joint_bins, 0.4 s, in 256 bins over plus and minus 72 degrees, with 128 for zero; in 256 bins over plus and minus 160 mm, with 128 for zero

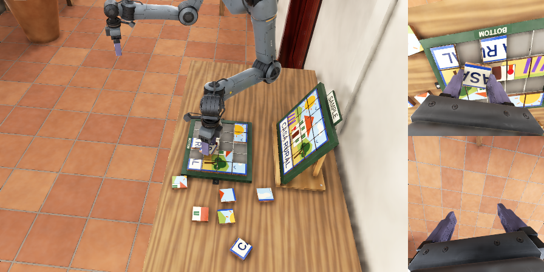R joints 19 1 6 81 -4 -101 -3, 539 -293 941, 0 0 -100, 0 100 0, 94. L joints -18 -1 26 114 43 -99 72, 246 446 900, 0 0 -100, -63 -77 0, 54. Torso joints 582. Base. Camera 519 1326 1873, -19 -68 -71, -97 24 3

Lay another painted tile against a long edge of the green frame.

128 128 128 128 128 128 128 255 117 137 92 136 141 133 179 120 128 128 128 128
